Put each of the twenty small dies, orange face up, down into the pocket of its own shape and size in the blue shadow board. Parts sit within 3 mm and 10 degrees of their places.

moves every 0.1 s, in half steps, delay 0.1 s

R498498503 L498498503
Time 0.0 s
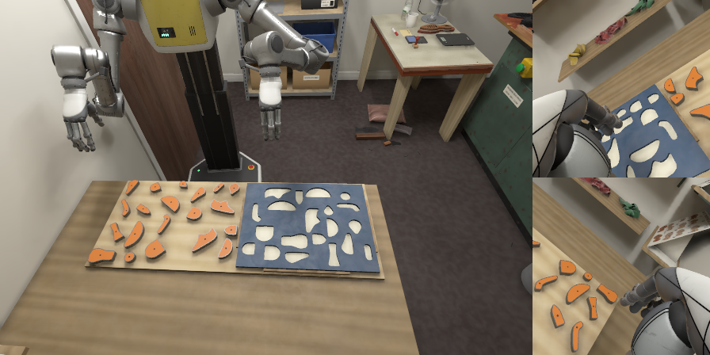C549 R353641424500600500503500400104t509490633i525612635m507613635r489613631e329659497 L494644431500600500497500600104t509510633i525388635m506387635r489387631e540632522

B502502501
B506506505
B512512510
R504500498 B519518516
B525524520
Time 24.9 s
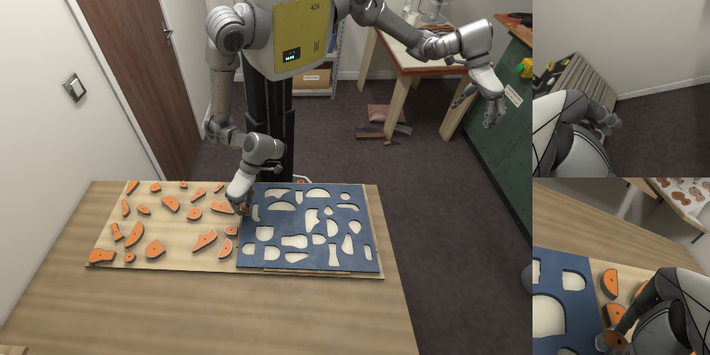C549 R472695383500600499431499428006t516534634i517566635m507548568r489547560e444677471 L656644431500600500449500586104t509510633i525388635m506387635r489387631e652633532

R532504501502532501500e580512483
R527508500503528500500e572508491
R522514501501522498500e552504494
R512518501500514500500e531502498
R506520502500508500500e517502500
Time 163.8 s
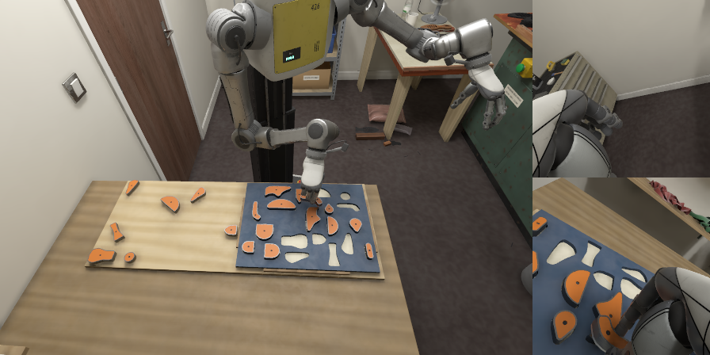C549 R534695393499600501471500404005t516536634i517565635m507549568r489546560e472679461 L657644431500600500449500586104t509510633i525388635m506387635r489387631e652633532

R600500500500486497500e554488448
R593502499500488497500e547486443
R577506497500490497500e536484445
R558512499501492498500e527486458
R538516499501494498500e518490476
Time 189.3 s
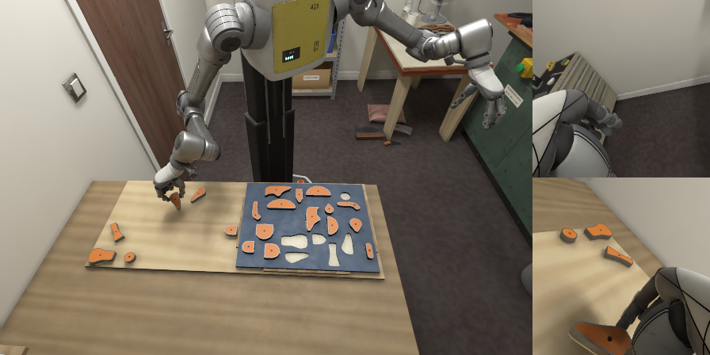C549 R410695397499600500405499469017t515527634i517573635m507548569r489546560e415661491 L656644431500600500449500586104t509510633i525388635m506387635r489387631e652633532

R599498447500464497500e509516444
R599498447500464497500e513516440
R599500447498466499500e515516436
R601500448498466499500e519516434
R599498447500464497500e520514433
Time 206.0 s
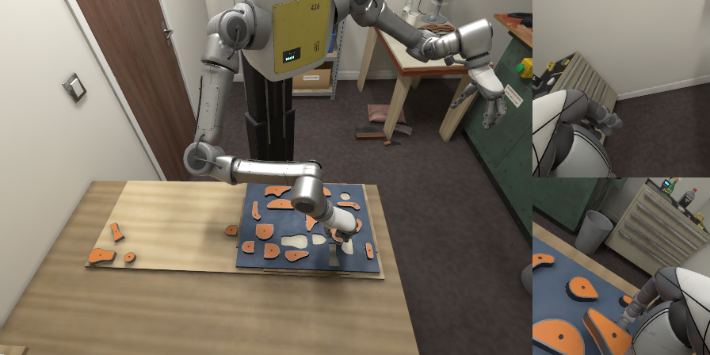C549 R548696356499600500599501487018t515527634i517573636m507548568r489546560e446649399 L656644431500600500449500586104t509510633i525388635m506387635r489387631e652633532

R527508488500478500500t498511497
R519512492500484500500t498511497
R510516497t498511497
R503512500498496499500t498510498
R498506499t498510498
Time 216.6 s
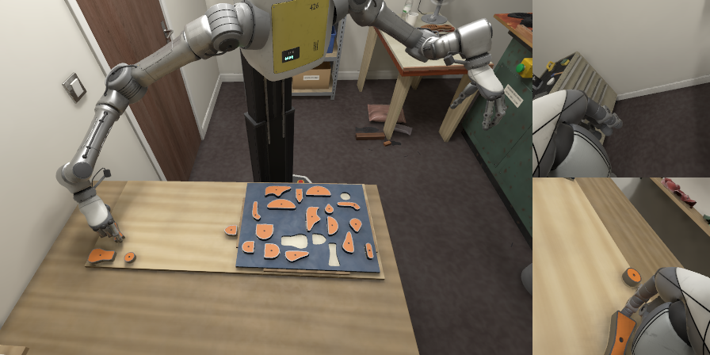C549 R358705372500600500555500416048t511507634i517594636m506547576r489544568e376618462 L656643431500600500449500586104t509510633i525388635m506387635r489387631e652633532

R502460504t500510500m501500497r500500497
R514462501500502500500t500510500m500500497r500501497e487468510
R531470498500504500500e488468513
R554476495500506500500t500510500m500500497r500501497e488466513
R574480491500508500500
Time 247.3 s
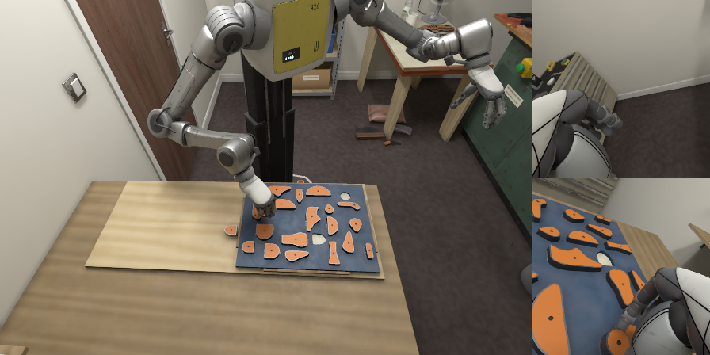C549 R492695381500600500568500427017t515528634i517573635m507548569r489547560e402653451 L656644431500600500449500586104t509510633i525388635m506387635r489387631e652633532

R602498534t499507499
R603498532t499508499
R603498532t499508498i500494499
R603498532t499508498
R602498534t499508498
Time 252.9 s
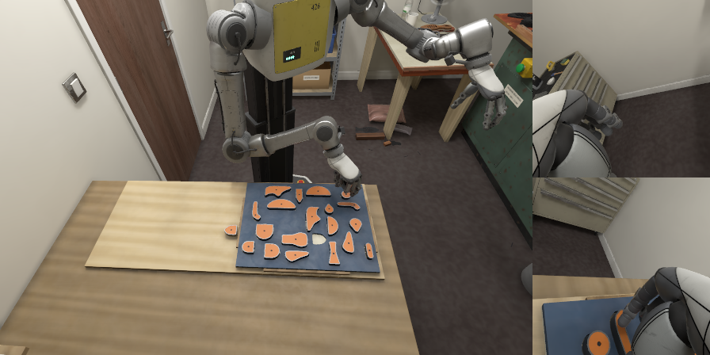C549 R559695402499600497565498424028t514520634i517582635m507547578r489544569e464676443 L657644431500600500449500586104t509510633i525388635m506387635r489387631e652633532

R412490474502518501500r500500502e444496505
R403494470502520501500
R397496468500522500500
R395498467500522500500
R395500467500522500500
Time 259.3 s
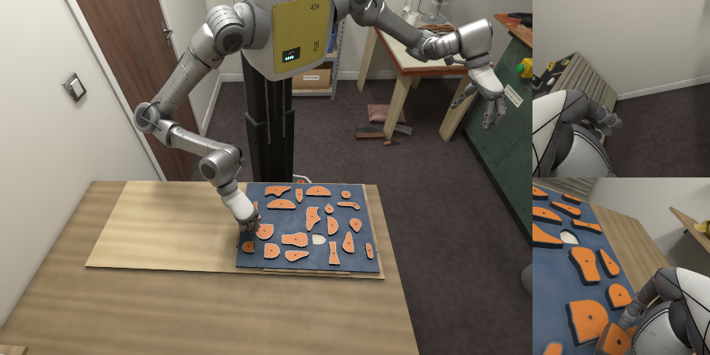C549 R477695368500600500565500424019t515527634i517575636m507548568r489546561e395644446 L656644431500600500449500586104t509510633i525388635m506387635r489387631e652633532

R531498496500460500500
R531496496500460497500
R530496497500462497500
R531498498501462498500
R531498498501462498500
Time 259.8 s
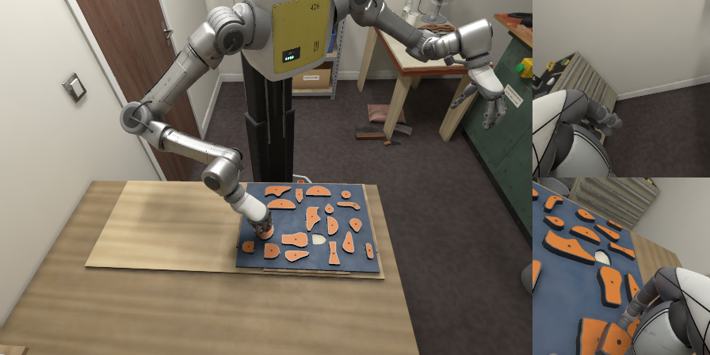C549 R486695366500600499587500452019t515527634i517575636m507548568r489546561e393633431 L656644431500600500449500586104t509510633i525388635m506387635r489387631e652633532

R531496496501462498500
R532496497501462498500
R532496497500460500500
R531498498500460500500
R531496498501462498500
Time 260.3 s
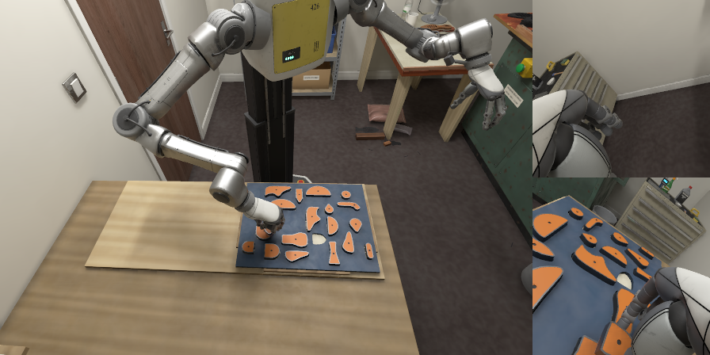C549 R494695365499600499599500486019t515527634i517575636m507548568r489546561e397625415 L656644431500600500449500586104t509510633i525388635m506387635r489387631e652633532

R531496498501462498500
R531496496500462500500
R532496497500462500500
R531496498500462500500
R531498498500462500500
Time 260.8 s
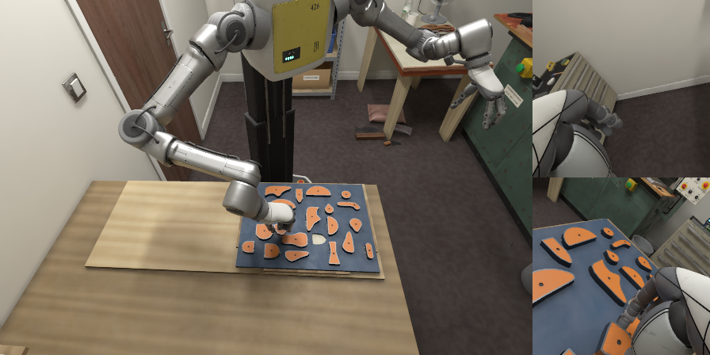C549 R503695364500600499598500521019t515527634i517575636m507548568r489546561e406623403 L656644431500600500449500586104t509510633i525388635m506387635r489387631e652633532

R531498498500462500500
R531498498502462501500
R532496497502462501500
R532496497500462500500
R532496497500462500500
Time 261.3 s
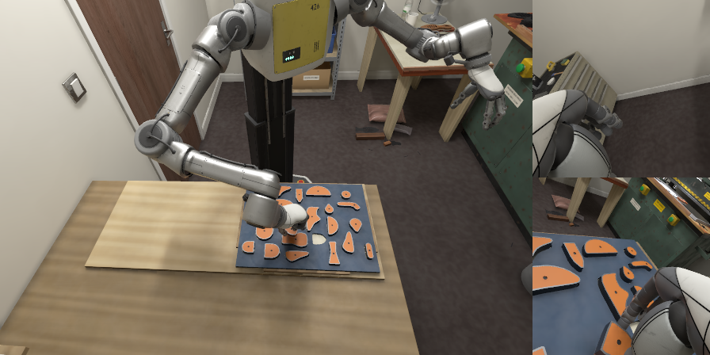C549 R511695363500600500584500554019t515527634i517575636m507548568r489546561e419625394 L656644431500600500449500586104t509510633i525388635m506387635r489387631e652633532

R531498498500462500500
R531498498500462500500
R530498497499462502500
R530496497499462502500
R531496498500462500500
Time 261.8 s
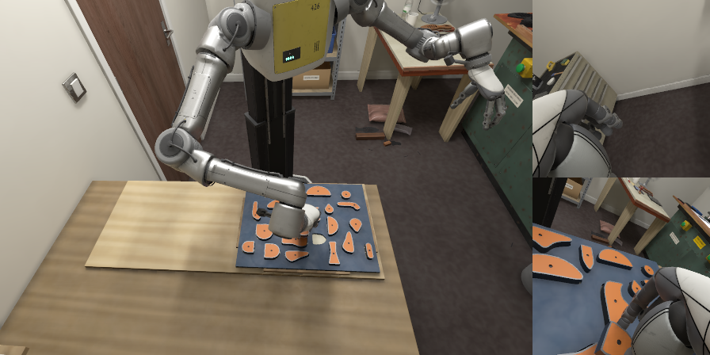C549 R520695361500600500559500581019t515527634i517575636m507548568r489546561e435627387 L656644431500600500449500586104t509510633i525388635m506387635r489387631e652633533

R531498498500462500500
R531498498499462502500
R530498497499462502500
R528500499500464500500
R526502499500468500500
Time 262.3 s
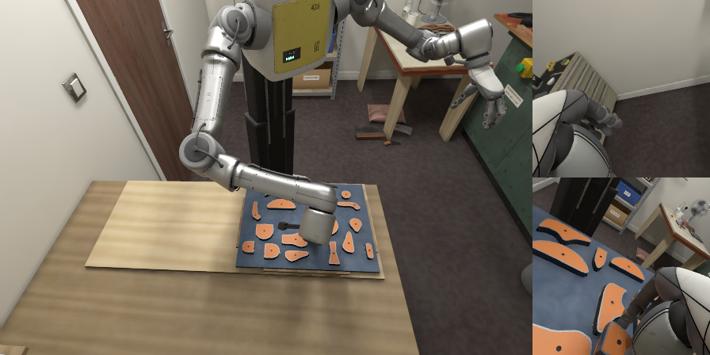C549 R528695360501600500527500596019t515527634i517575636m507548568r489546561e452627381 L656644431500600500449500586104t509510633i525388635m506387635r489387631e652633533

R520508500499476502500
R513514500499482502500
R507516500499488502500
R504516501500492500500
R500510500
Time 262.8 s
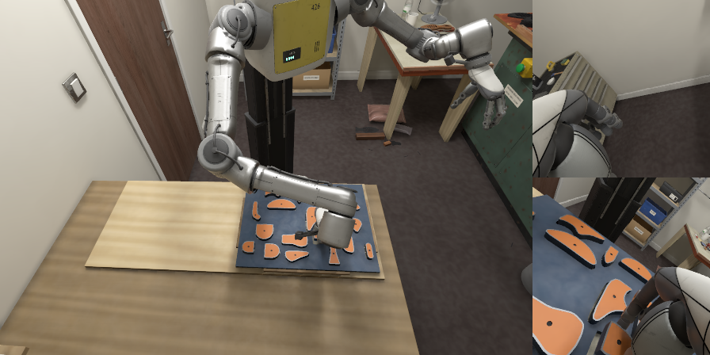C549 R533699360500600500508500600019t515527634i517575636m507548568r489546561e464628380 L656644431500600500449500586104t509510633i525388635m506387635r489387631e652633533

hold
R498498503
hold
hold
R498502503498500499500
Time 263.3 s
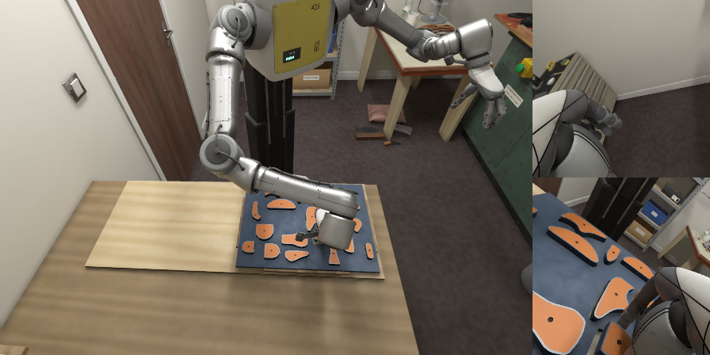C549 R533700360500600500508500600019t515527634i517575636m507548568r489546561e465628380 L656644431500600500449500586104t509510633i525388635m506387635r489387631e652633533

R496508502500502497500
R496510502500502497500
R496510502
R498508503
R499508502
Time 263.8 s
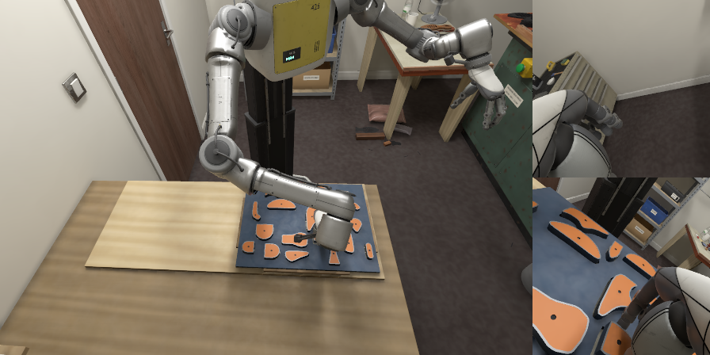C549 R532702360501600500509500600019t515527634i517575636m507548568r489546561e464629381 L656644431500600500449500586104t509510633i525388635m506387635r489387631e652633533

R499506502
hold
hold
hold
hold
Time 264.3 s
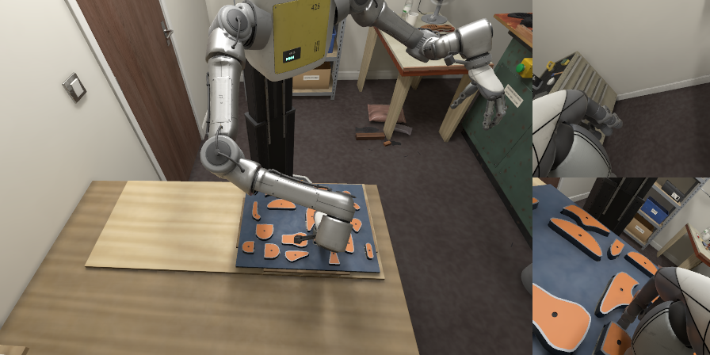C549 R533704360501600500509500600019t515526634i517575636m507548568r489546561e464630381 L656644431500600500449500586104t509510633i525388635m506387635r489387631e652633533

hold
R497498500
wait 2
Ri500493498
Rt501504499i500497499
Rt500499500i501500500
Ri501500500
Rt500499500i500501500
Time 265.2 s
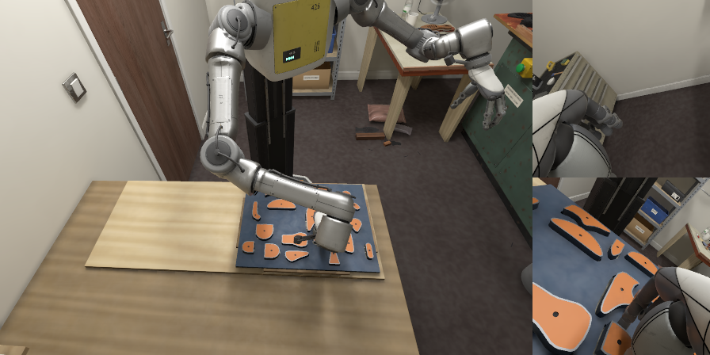C549 R532704360501600500509500600020t515526634i516576635m507548568r489546561e464630381 L656644431500600500449500586104t509510633i525388635m506387635r489387631e652633533

Rt500499500
Rt500499500i500502500
Rt499497500i500503500
Rm500500501r500500501
Rm500499506r500498505
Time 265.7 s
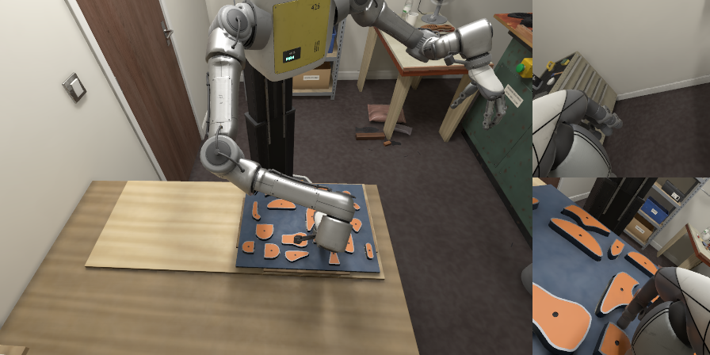C549 R533704360501600500509500600024t514523634i517579635m507548568r489546561e464630381 L656644431500600500449500586104t509510633i525388635m506387635r489387631e652633533

Rr500497507
R498494503m500500506r500498507
R498486503m500500506r500499505
R497476500m500500506r500500504
R499468502
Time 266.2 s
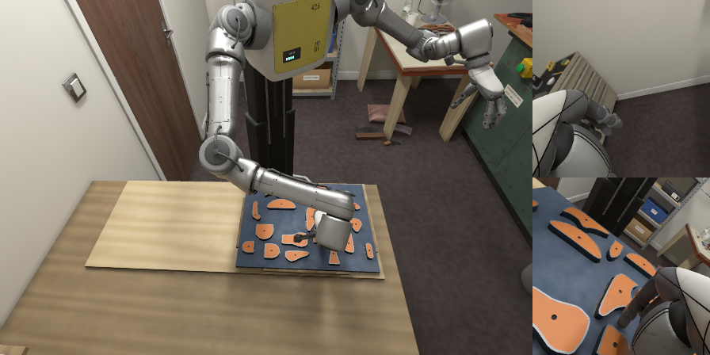C549 R532702360501600500509500600026t514522634i517580635m507547577r489543569e464629381 L656644431500600500449500586104t509510633i525388635m506387635r489387631e652633533

R500462500
R499462494497500500500m500500501
R503450490494500501500
R505432486494502501500
R507414480492502501500
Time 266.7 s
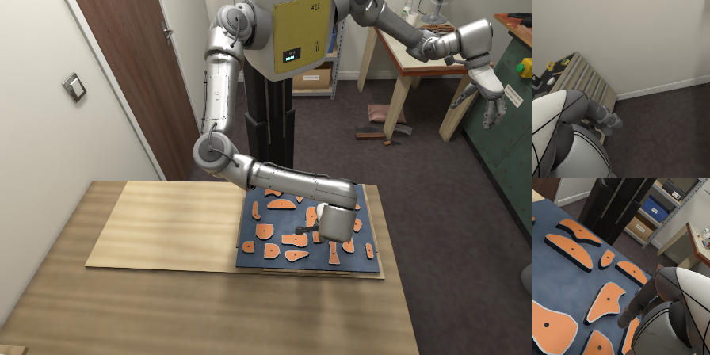C549 R533688358501600496510504599026t514522634i517580635m507547580r489543571e461623378 L656644431500600500449500586104t509510633i525388635m506387635r489387631e652633533

R508402476489502502500
R510398477489500502500e505444476
R510396477489500502500
R508396476489502502500
R510396477489502502500e514428478
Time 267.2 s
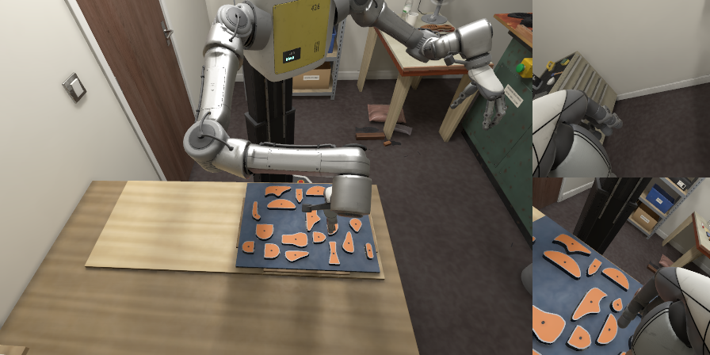C549 R536664351500599486510514599026t514522634i517580635m507547580r489543571e461612373 L656644431500600500449500586104t509510633i525388635m506387635r489387631e652633533

R508396476489502502500e514416478
R509396474489502502500e519418482
R508396476489502502500e518418486
R510396477489502502500e523424490
R510396477489502502500e525420494 Le499502494
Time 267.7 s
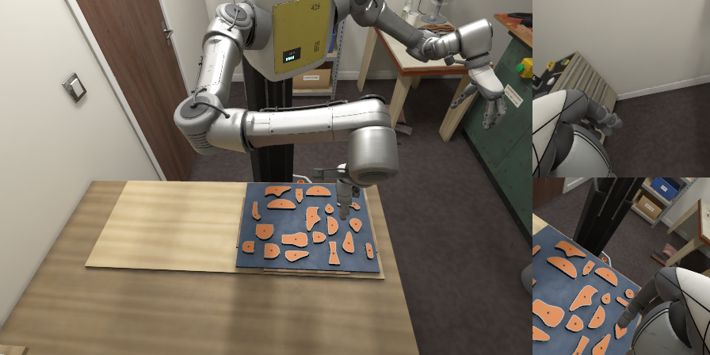C549 R539634343498597474512526596026t514522634i517580635m507547580r489543571e463587368 L656644431500600500449500586104t509510633i525388635m506387635r489387631e652633533

R510398477489500502500e527420498
R508396476489500502500e530410500
R508396476489502502500e532414504
R508404479489502502500e532426507
R508416483490502503500e533434510
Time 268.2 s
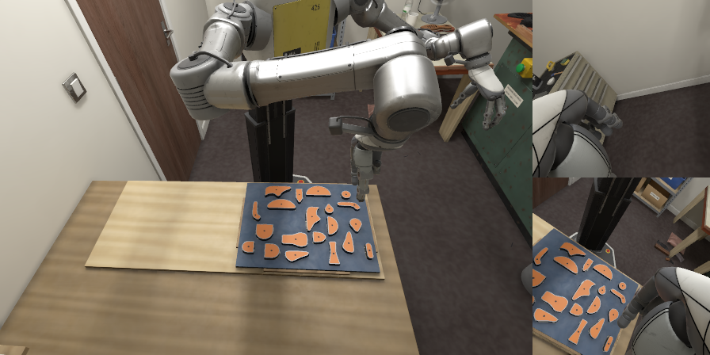C549 R542609337496594466512534593026t514522634i517580635m507547580r489543571e468568368 L656644431500600500449500586104t509510633i525388635m506387635r489387631e652633532

R505436486492500501500e528448509
R502458491494500501500e520466507
R498478496e515482504
hold
R497498500
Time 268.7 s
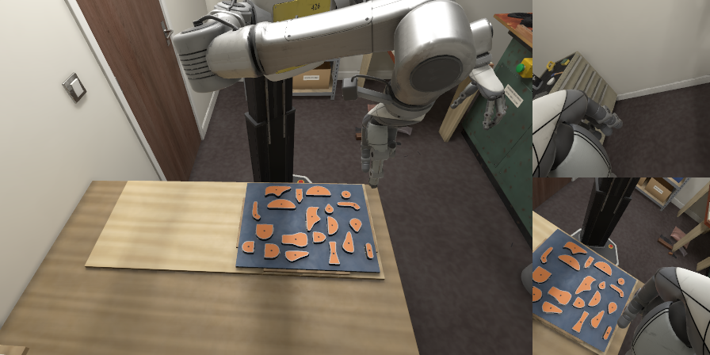C549 R543597333495592462512539591026t514522634i517580635m507547580r489543571e472556370 L656644431500600500449500586104t509510633i525388635m506387635r489387631e652633533

hold
hold
hold
hold
hold
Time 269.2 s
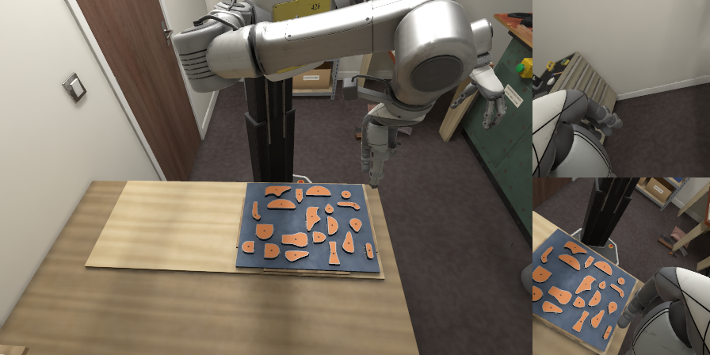C549 R543597333495592461512539591026t514522634i517580635m507547580r489543571e472556370 L656644431500600500449500586104t509510633i525388635m506387635r489387631e652633533

hold
hold
hold
hold
hold
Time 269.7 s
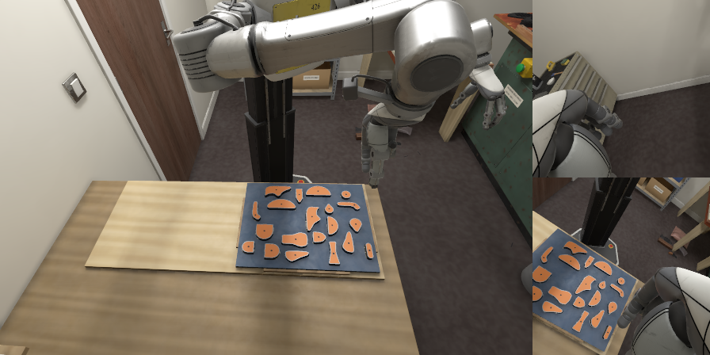C549 R543597333495592461512539591026t514522634i517580635m507547580r489543571e472556370 L656644431500600500449500586104t509510633i525388635m506387635r489387631e652633533

done
